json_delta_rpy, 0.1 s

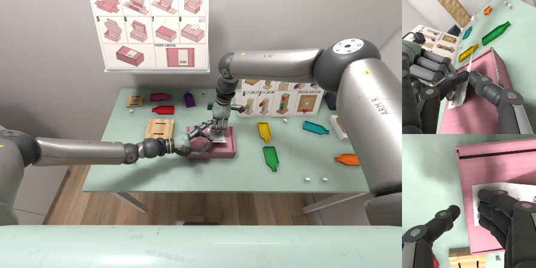R 590 -72 882, -7 9 -99, -100 1 7, 24, tips 0 -22 145, 23 21 145, 0 20 146, -23 21 147. L 485 -32 910, 22 -96 -17, -69 -4 -72, 0, tips 0 7 144, 23 -85 142, 0 -6 146, -23 -77 145. Base. Head 0 56. Camera 124 2 1505, 56 0 -83, 0 -100 0

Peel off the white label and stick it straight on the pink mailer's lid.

{"right": {"grip": 0.20, "index": {"index_x": 0.0, "index_y": 0.1, "index_z": 1.9}}}
